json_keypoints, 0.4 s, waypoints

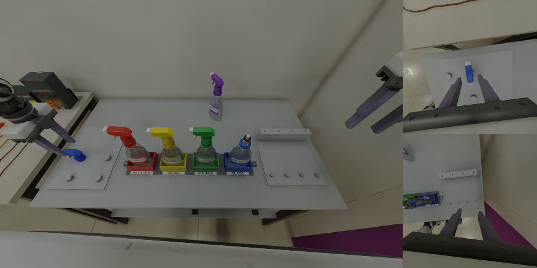R 422 -403 1038, 0 0 -100, -20 -98 0, 50. L 423 541 848, 0 0 -100, 100 6 0, 50. Base. Head 3 52. Camera 145 4 1324, 61 4 -79, 6 -100 0
{"right": {"points": [422.6, -403.4, 1157.6, 429.6, -368.8, 1037.7, 415.3, -437.6, 1037.5]}, "left": {"points": [422.8, 541.6, 967.8, 457.5, 543.4, 847.8, 387.9, 539.1, 847.9]}, "base": [0.0, 0.0, 0.000], "head": [0.059, 0.907]}

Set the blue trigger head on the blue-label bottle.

{"right": {"points": [422.8, -403.2, 1157.8, 429.6, -368.6, 1037.9, 415.3, -437.4, 1037.8]}, "left": {"points": [423.1, 539.5, 928.5, 457.9, 541.3, 808.5, 388.3, 537.5, 808.5]}, "base": [-0.2, 0.0, 0.000], "head": [0.057, 0.907]}
